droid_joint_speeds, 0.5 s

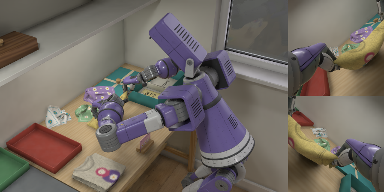R joints 88 49 -74 120 26 -66 64, 547 -110 151, 24 5 -97, 95 20 25, 0, tips 16 39 125, 22 53 126, 3 46 125, -12 47 121. L joints 95 55 -83 120 28 -59 67, 549 140 151, 25 -5 -97, -94 20 -26, 0, tips 15 -37 125, 21 -53 126, 4 -50 126, -13 -47 121. Torso joints 424. Base. Camera -459 1295 1281, 44 -70 -55, -85 -53 0

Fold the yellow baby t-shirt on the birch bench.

[-0.09, 0.04, -0.06, 0.14, -0.05, -0.09, 0.08, 1.00, 0.000, 0.000, 0.000, 0.000, 0.000, 0.000, 0.000, 0.000, 0.000, 0.000, 0.000, 0.000, -0.08, 0.04, -0.04, 0.13, 0.00, -0.11, 0.04, 1.00, 0.000, 0.000, 0.000, 0.000, 0.000, 0.000, 0.000, 0.000, 0.000, 0.000, 0.000, 0.000, -0.002, 0.000, 0.000, 0.000]
